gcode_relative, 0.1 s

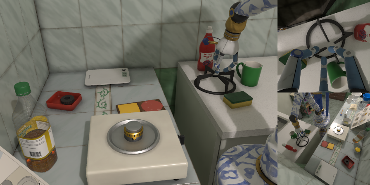R 494 -208 98, 22 -4 -98, 26 -96 10, 29, tips 0 -23 146, 20 11 146, -20 12 147. Camera -135 630 552, 72 -48 -50, -56 -83 -1

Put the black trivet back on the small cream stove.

G91 G1 X0.3 Y-1.5 Z0.2 A0.1 B0.2 C-0.1 S29.9
